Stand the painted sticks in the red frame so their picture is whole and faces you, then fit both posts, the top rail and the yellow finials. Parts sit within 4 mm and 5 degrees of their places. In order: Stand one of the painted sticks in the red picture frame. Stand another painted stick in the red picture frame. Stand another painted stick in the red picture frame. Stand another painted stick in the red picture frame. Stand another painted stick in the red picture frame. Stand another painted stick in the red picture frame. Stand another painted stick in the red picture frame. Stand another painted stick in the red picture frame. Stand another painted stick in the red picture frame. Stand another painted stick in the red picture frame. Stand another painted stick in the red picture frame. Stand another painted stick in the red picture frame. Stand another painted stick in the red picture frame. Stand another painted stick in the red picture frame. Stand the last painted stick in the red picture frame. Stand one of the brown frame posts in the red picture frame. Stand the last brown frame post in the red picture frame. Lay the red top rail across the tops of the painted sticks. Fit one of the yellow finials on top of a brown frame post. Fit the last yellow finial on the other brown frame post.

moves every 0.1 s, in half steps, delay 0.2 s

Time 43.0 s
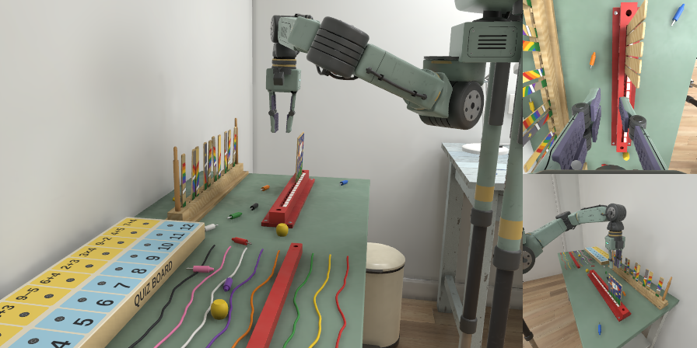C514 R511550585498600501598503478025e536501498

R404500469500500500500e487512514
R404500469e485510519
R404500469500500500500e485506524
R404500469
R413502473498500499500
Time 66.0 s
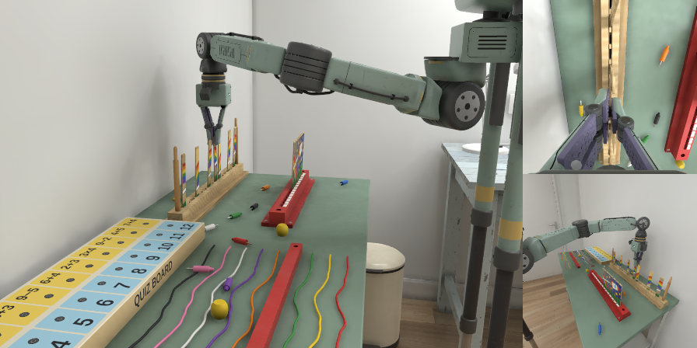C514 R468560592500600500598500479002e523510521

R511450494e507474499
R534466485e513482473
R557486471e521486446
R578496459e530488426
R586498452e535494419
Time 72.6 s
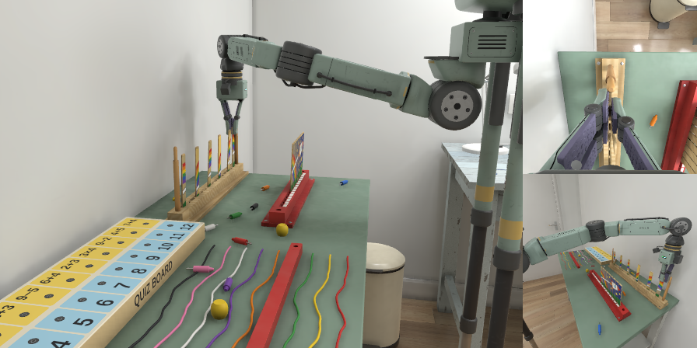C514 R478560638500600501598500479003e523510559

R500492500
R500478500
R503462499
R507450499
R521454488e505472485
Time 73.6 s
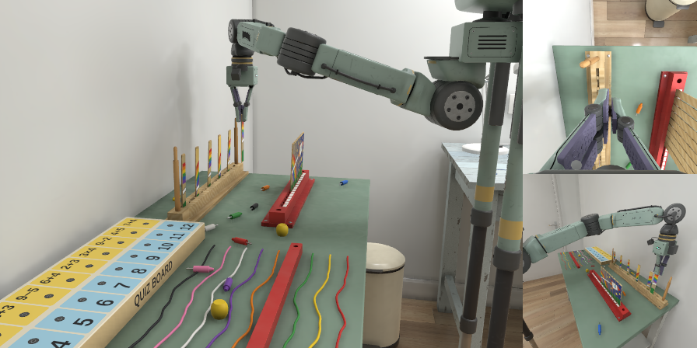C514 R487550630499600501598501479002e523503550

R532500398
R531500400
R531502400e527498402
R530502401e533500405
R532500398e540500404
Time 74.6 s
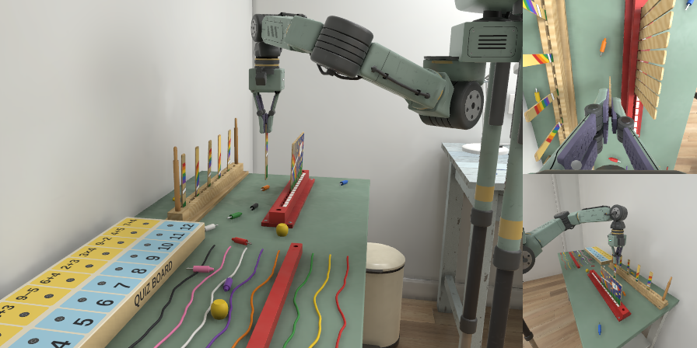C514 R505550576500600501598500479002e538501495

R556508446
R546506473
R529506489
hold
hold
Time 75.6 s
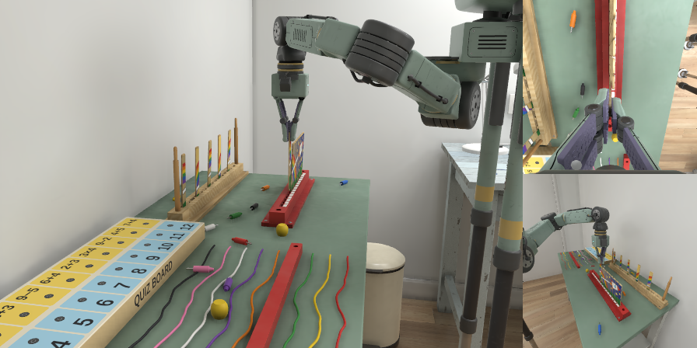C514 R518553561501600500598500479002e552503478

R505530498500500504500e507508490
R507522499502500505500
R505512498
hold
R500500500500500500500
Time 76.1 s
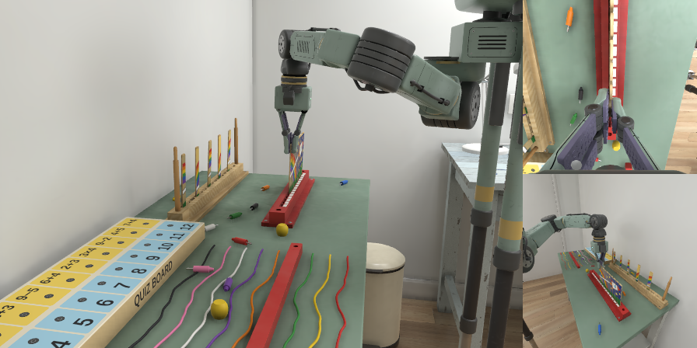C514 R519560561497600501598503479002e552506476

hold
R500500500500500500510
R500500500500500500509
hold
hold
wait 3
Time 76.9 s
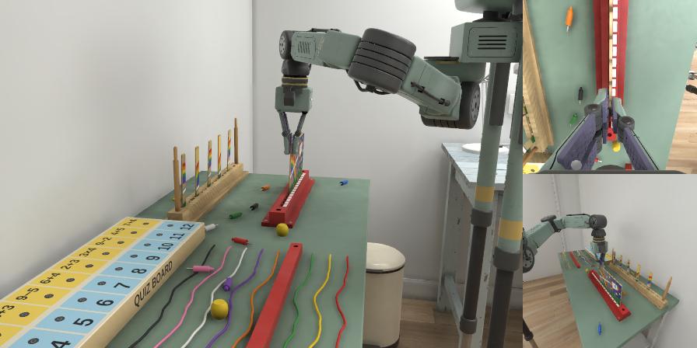C514 R519560561497600501598503479006e552507476

hold
R500498500500500500510
R500484500
R498468499
R491456496
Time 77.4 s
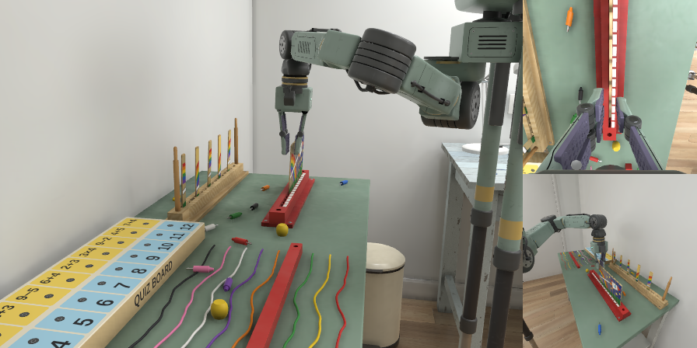C514 R519560561497600501598503479019e552507476

R480454491e504478506
R453470478e500490504
R428488465498500499500e494504504
R411500459e486512507
R406500457e482514510
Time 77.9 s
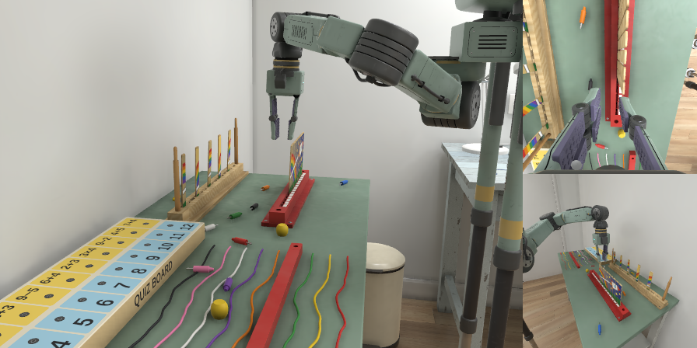C514 R512550558497600501598503479025e553503477

R403500453499500497500e477512516
R401500452e476508520
R402500455e474506523
R400500454e472506527
R402500455499500502500e467506533
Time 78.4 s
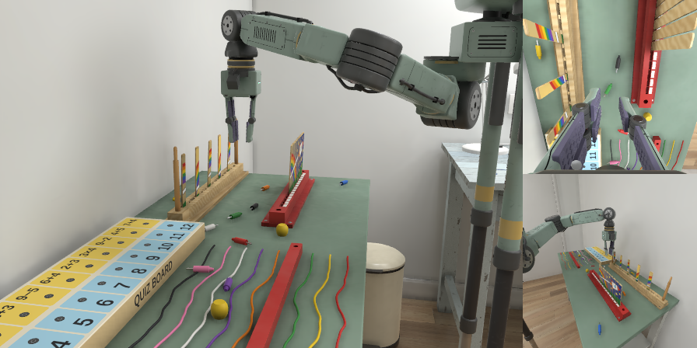C514 R486550546500600501598500479025e548506480

R402500455e462506540
R411504459498500499500e462506544
R422508464e465508543
R447526476e478514525
R471544487e491522505
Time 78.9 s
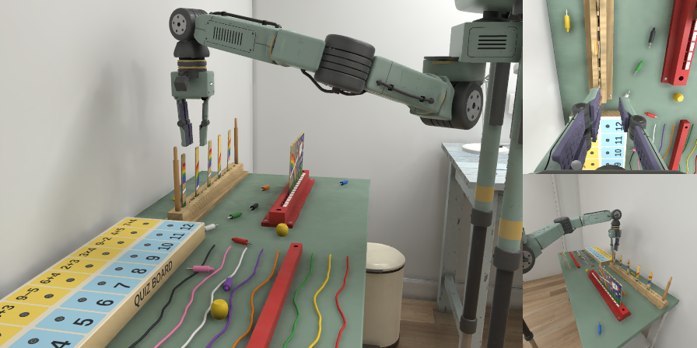C514 R461550534501600501598499479025e539508490

R487548494e495524496
R496540500e502518492
R501522503
hold
hold
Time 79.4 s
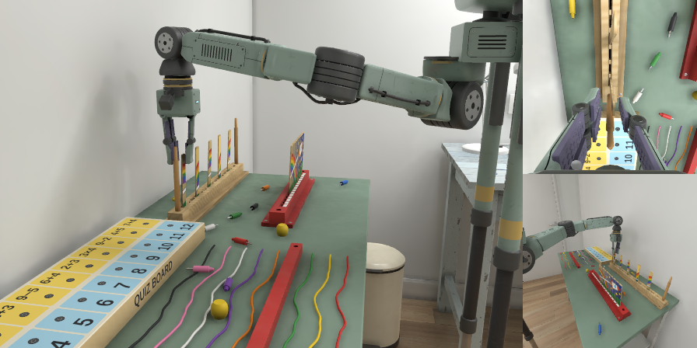C514 R455560532500600500598500479025e535513493

hold
R500500500500500500475
hold
hold
hold
hold
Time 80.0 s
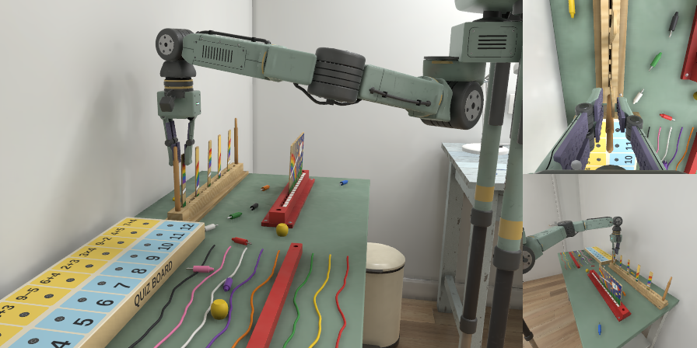C514 R455560532500600500598500479015e535513493

hold
hold
hold
R500492500
R500478500
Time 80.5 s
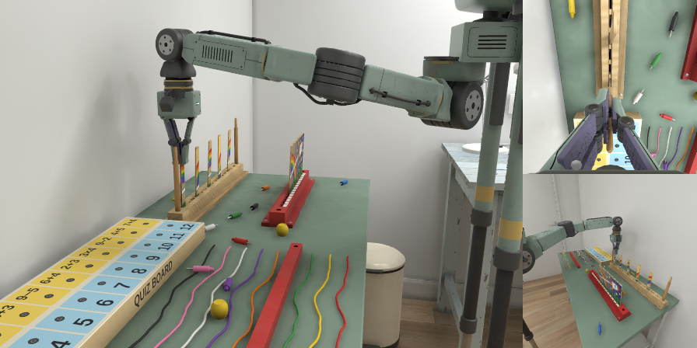C514 R455560532500600500598500479002e535513493

R503462499
R504450500
R522454501
R547476502e528484469
R570492510e539488454
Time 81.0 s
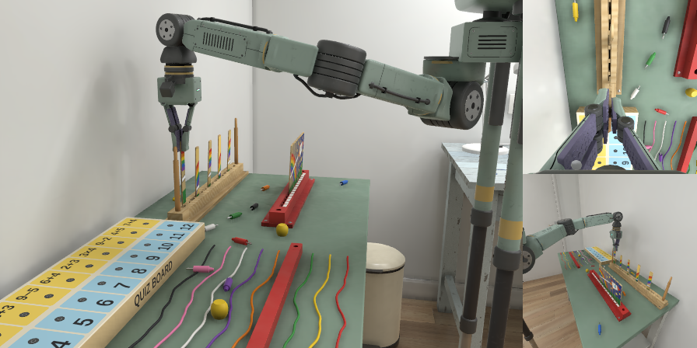C514 R456552532500600500598500479002e536510493

R586498524e542494451
R593502536e540496457
R594504541e536496464
R595504542e531496470
R594504543e530496474
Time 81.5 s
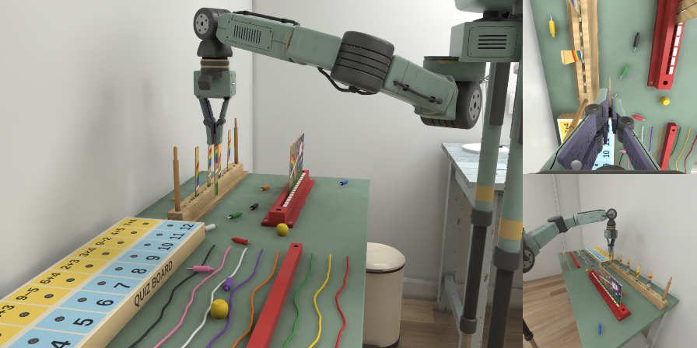C514 R477550537499600500598501479002e545507483

R591504542e524496480
R594504543e523492484
R591504542e519492487
R587504540e515492491
R575504537
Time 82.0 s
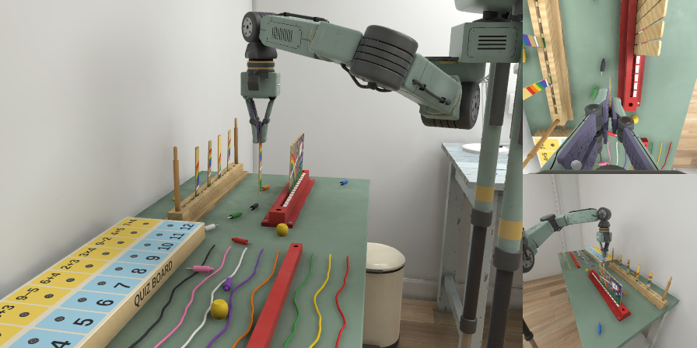C514 R502551548499600500598501479002e553505476

R552502526
R529500513
R511500505
hold
hold
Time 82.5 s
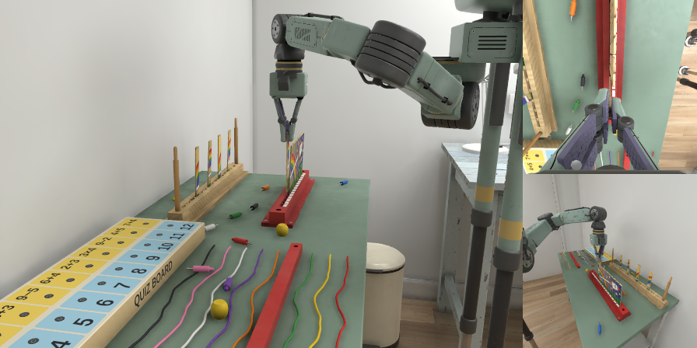C514 R517551555500600500598500479002e556504475

R500510504
R501520507
R502530505501500503500
R502534501e503510493
R504530500500500504500
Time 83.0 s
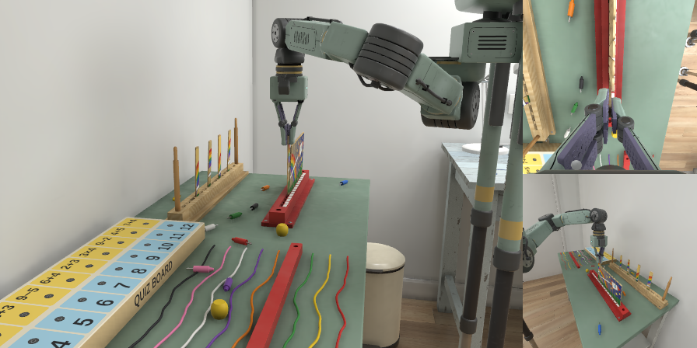C514 R517554556500600500598500479002e555505475

R507524499502500505500
hold
hold
R500500500
hold
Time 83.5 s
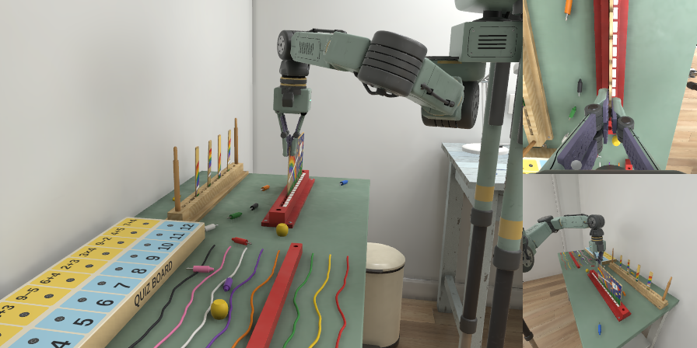C514 R518560556497600501598503479002e556508473

R500500500500500500510
R500500500500500500509
hold
hold
R500498500500500500510
R500484500
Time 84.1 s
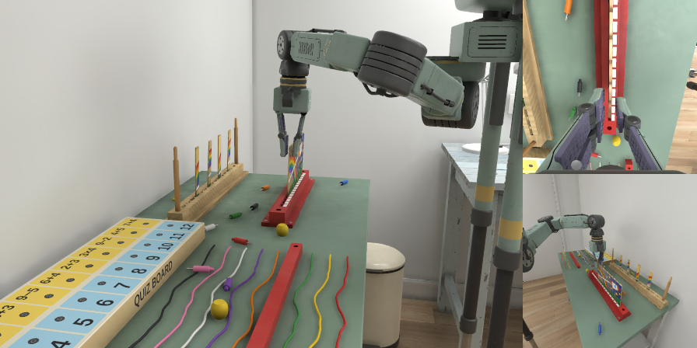C514 R518561556497600501598503479015e556508473

R500468500
R492456503
R481454509
R454470518e472480531
R428488528498500499500e455486545
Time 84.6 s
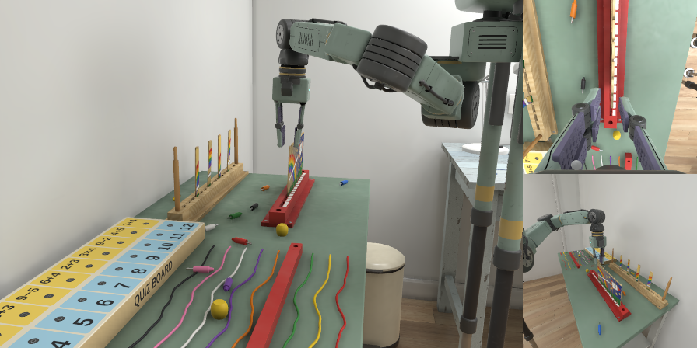C514 R517553556497600501598503479025e556506473

R411498536e444494556
R405500538498500499500e441500561
R401500538e444500564
R401500538500500500500e447504568
R401500538500500500500e450506571
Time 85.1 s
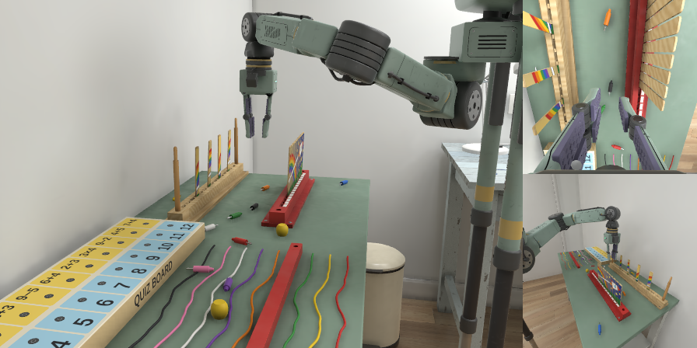C514 R495550565499600500598501479025e544503486

R403500539500500500500e451506577
R411502536500500500500e457510575
R425508529e465512566
R447528520e476516542
R473544510
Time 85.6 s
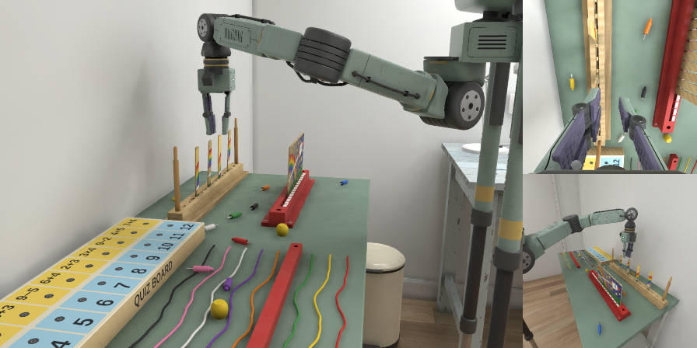C514 R470550575501600500598499479025e530505507

R490546502
R497540501
R500522500
hold
R500500500
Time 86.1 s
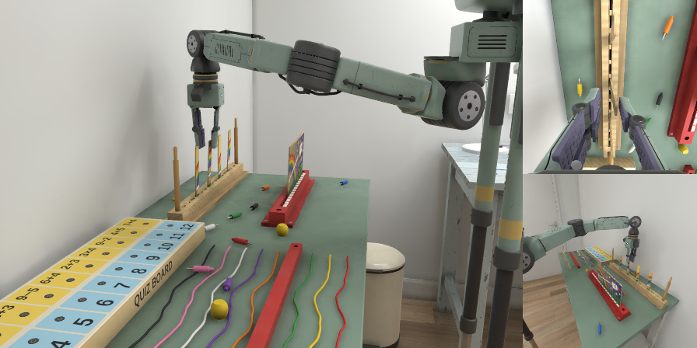C514 R465560577500600500598500479025e526510512

hold
R500500500500500500475
hold
hold
hold
hold
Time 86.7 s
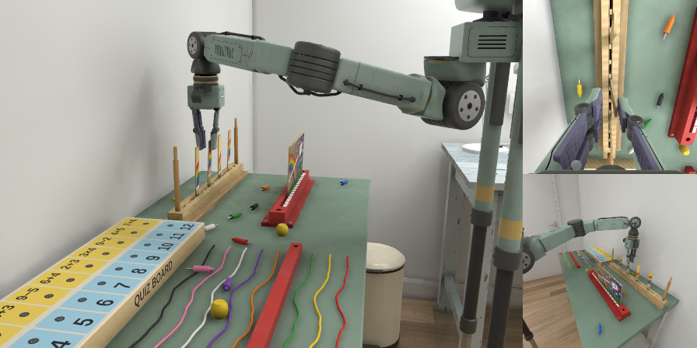C514 R465560577500600500598500479017e526510511

hold
hold
hold
R500498500
R500486500
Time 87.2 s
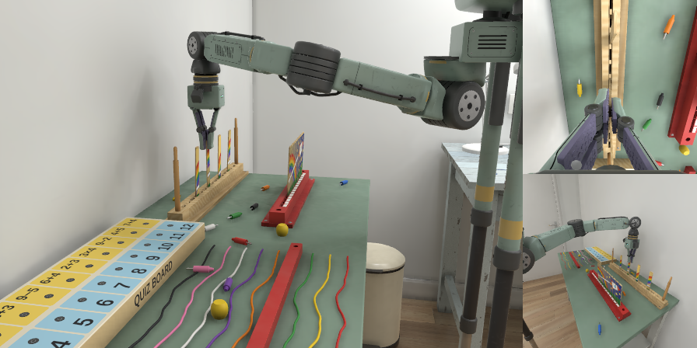C514 R465560577500600500598500479002e526510511

R500470500
R503454497e507472503
R511450494
R536464484
R560486470
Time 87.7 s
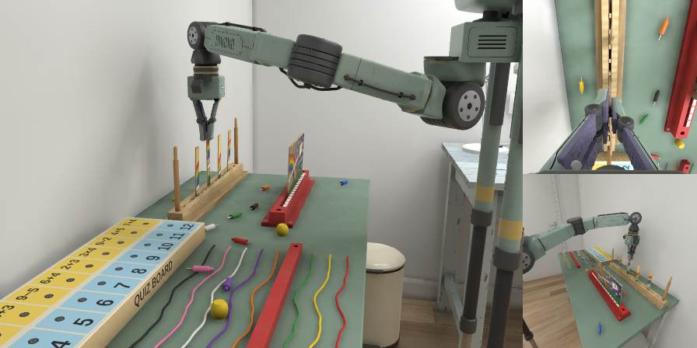C514 R466553577500600500598500479002e527507512

R577496456e541488426
R585500449e548490421
R587502445e552496420
R586502443e557498425
R588502442e560502426
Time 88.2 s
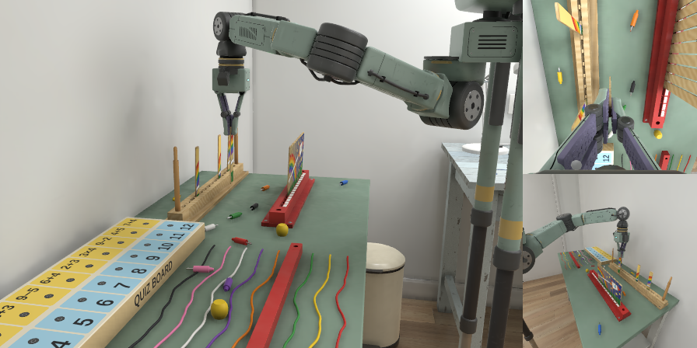C514 R484550567499600500598501479002e536503497

R589502446e561504434
R589506451e563504439
R585508460e559506448
R566508475e543504465
R545506488
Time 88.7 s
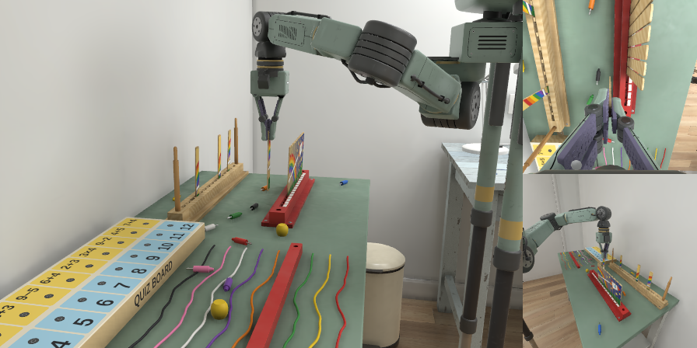C514 R507551552499600500598501479002e553504477

R522504495
hold
hold
hold
R500510504
R499520506
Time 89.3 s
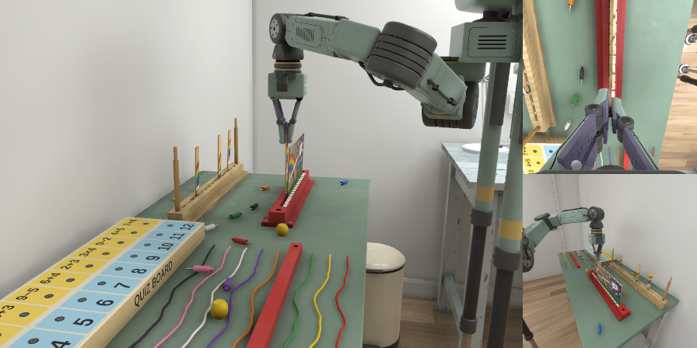C514 R515552550500600500598500479002e559505472

R501530503
R504532502501502503500
R504530500502502505500
R507522499502500505500e511508490
R505512498e510500493
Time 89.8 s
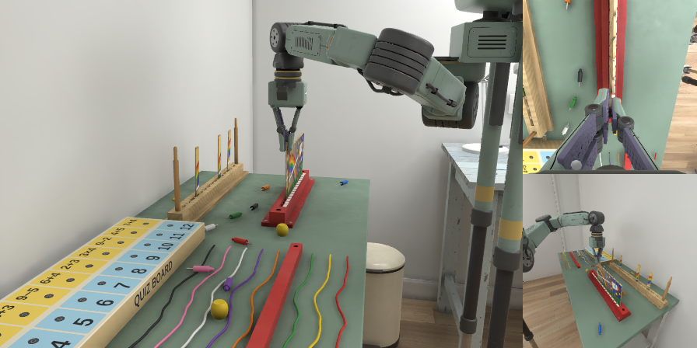C514 R516557550499600500598501478002e559507471

hold
hold
R500500500500500500510
R500500500500500500509
hold
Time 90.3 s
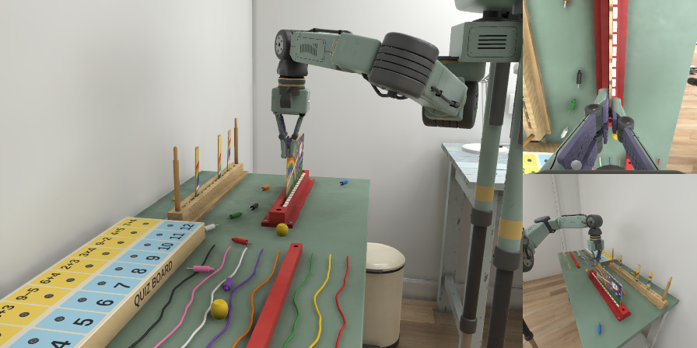C514 R517560550497600501598503479002e560509470

hold
R500498500500500500510
R500484500
R499466502
R494456508
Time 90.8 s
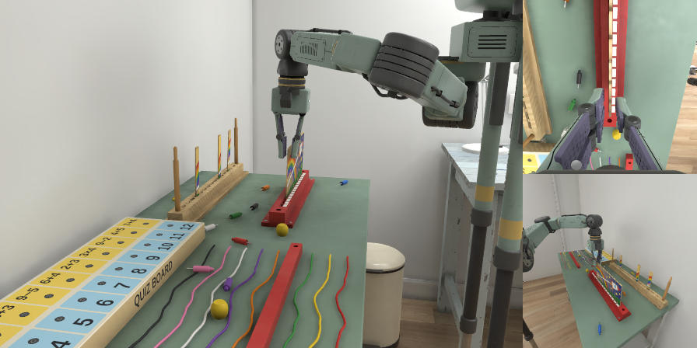C514 R517560550497600501598503479017e560509469

R488454521
R472470547498500499500e458470543
R458490571e438472562
R451500588e428482575
R447500590500500500500e428490579
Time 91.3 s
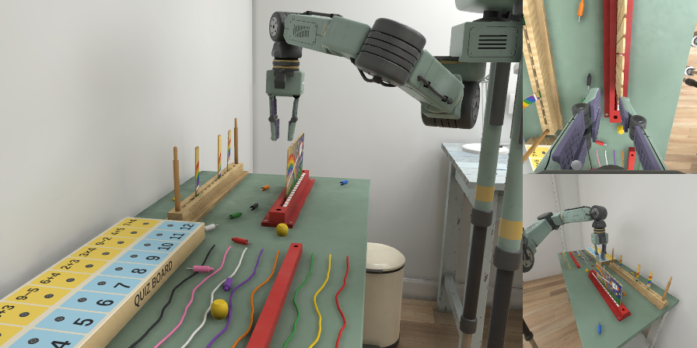C514 R512550557497600501598503479025e556503475

R447500592e432492585
R445500596500500500500e437496590
R445500596e444498593
R443500595500500500500e449502596
R445500591e458502597
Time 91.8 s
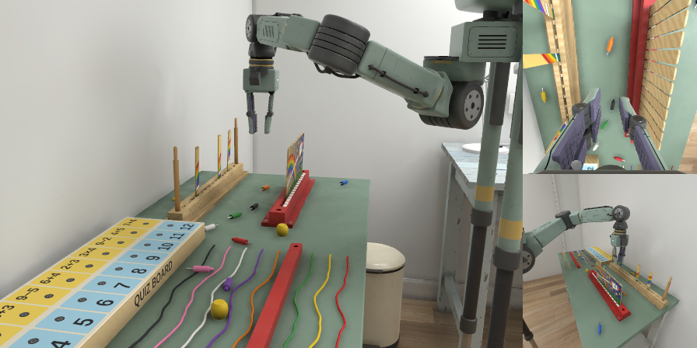C514 R498550583499600500598501479025e537500497

R447500592502500501500e463506600
R445500596502500501500e468510604
R444502593e475510607
R449504587500500500500
R457510575
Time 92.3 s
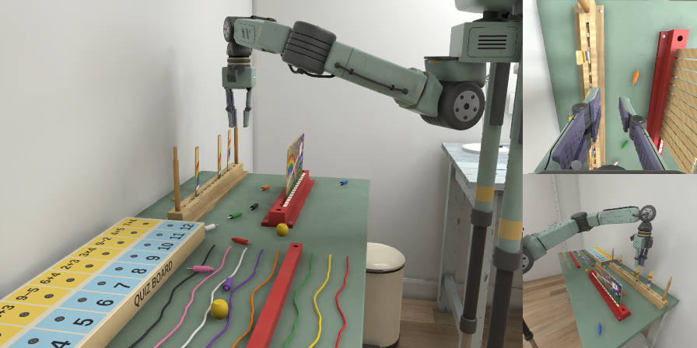C514 R483550608500600500598500479025e525501525

R468526551
R482544525
R492548507
R497540501502500501500e495514491
R500524500
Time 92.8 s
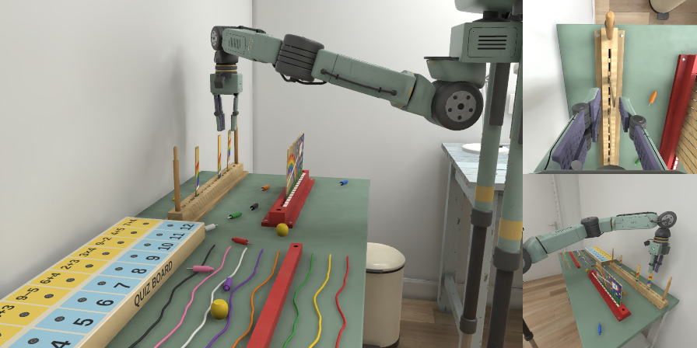C514 R475556623500600499598500479025e522506546

R500508500
hold
hold
R500500500500500500475
hold
R500500500
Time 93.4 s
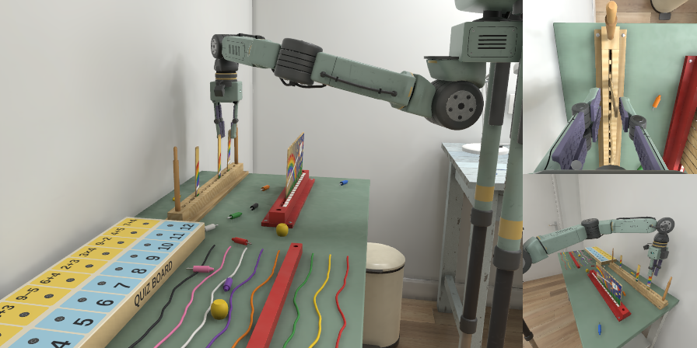C514 R475560623500600500598500479025e521508545

hold
hold
hold
hold
hold
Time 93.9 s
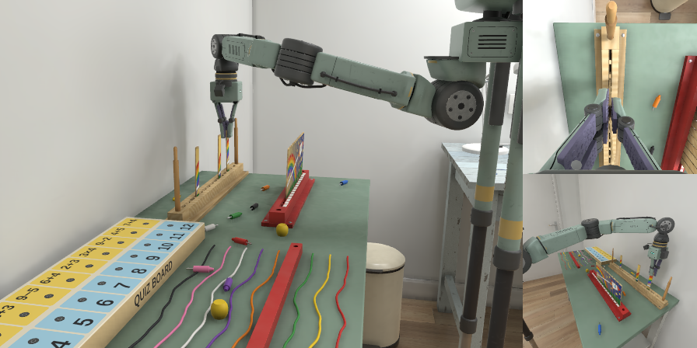C514 R475560623500600500598500479003e521508545

R500492500
R500476500
R503460499
R506450496
R522458486
